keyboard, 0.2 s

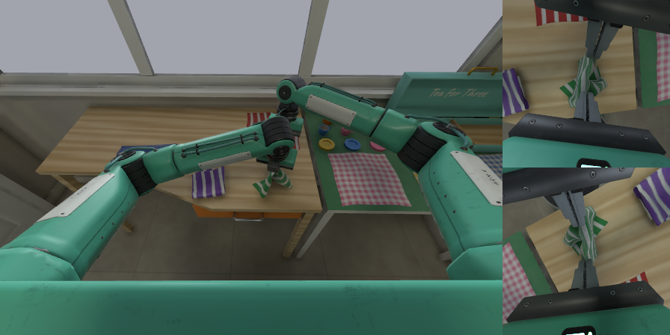R 106 533 494, -7 96 -27, -96 1 29, 3. L 81 534 410, 9 96 26, 96 -1 -29, 2. Base. Head 0 52. Camera 1395, 0 79 61, 100 0 0

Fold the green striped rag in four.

R> d10 r3 w6 e7 z2 L> r2 w10 e7 x2
